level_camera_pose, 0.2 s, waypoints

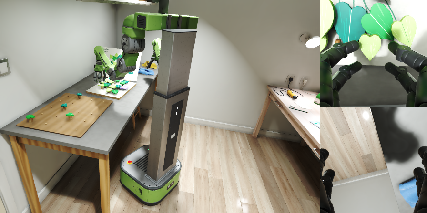R 6 579 1940, 0 100 0, -90 0 44, 126, tips 18 -74 147, 18 74 147, -18 74 147, -18 -74 147. L -456 639 1640, -1 100 1, -26 1 -97, 41, tips 18 28 147, 18 -28 147, -18 -26 146, -18 26 146. Base. Camera 714, 5 45 89, 100 -10 0
R502645735500600500410500544126t500500500i500500500m500500500r500500500 L386660660499600501474501403041t500500500i500500500m500500500r500500500 B500500500

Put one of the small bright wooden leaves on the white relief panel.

L384658651499600501474501403044t500501500i500498500m500496500r500503500
